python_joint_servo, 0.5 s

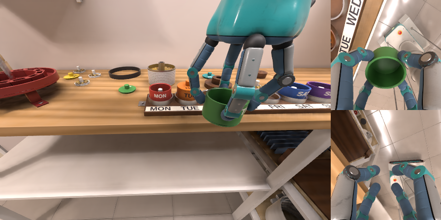R joints 48 129 -75 110 116 -62 -141, 241 -619 103, 1 1 -100, -65 76 0, 30, tips 0 -22 123, 22 0 123, 0 21 123, -22 0 123. L joints 88 22 -70 106 -92 93 12, 334 -11 87, 0 0 -100, 1 -100 0, 52, tips 0 32 123, 33 0 123, 0 -33 123, -33 0 123. Torso joints 423. Base. Head 18 34. Camera 161 27 173, 79 25 -56, 31 -95 0
right.servo_j([0.841, 2.245, -1.304, 1.913, 2.026, -1.082, -2.459])
right.gripper.move(0.030)
right.move_thumb(0.000, -0.022, 0.123)
right.move_index(0.022, 0.000, 0.123)
right.move_middle(0.000, 0.021, 0.123)
right.move_ring(-0.022, 0.000, 0.123)
left.servo_j([1.530, 0.385, -1.221, 1.856, -1.599, 1.626, 0.202])
left.gripper.move(0.052)
left.move_thumb(0.000, 0.032, 0.123)
left.move_index(0.033, 0.000, 0.123)
left.move_middle(0.000, -0.033, 0.123)
left.move_ring(-0.033, 0.000, 0.123)
torso.move(0.423)
base.move(0.000, 0.000, 0.000)
head.move(0.311, 0.600)

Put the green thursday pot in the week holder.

right.move_index(0.023, 0.000, 0.123)
left.servo_j([1.566, 0.284, -1.239, 1.493, -1.607, 1.597, -0.396])
left.gripper.move(0.037)
left.move_thumb(0.000, 0.018, 0.118)
left.move_index(0.013, 0.000, 0.116)
left.move_middle(0.000, -0.013, 0.116)
left.move_ring(-0.013, 0.000, 0.115)
head.move(0.309, 0.601)
